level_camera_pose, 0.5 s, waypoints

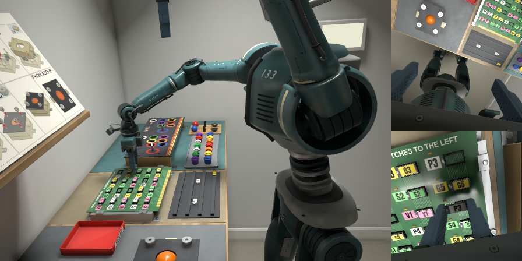R -275 549 1184, 0 100 -1, 7 1 100, 31. L -74 44 827, 0 100 0, -7 0 100, 110. Base. Camera 1482, -2 34 94, 100 7 0
R431637546500600499507501600031 L482511457500600500493500600110 B500500500

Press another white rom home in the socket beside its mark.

R415640550499600499508501600015
